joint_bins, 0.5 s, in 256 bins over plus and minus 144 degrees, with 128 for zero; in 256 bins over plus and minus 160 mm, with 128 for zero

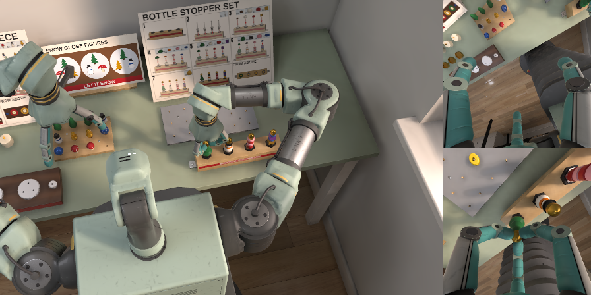R joints 87 46 -91 127 -129 108 30, 389 -188 114, 0 0 -100, -96 -30 0, 12, tips 0 -15 132, 13 5 132, -11 8 132. L joints 119 38 -78 117 -103 131 -51, 351 153 375, 0 0 -100, 0 -100 0, 142, tips 0 82 147, 71 -41 147, -71 -41 147. Torso joints 351. Base. Camera -248 -54 1315, 45 -13 -88, -22 -98 3

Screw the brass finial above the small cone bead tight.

129 128 127 128 129 127 122 0 128 120 134 140 132 138 119 136 137 128 128 128 128 128 128 128 255 128 128 128 128 128 128 128 128 128 128 128 128 128
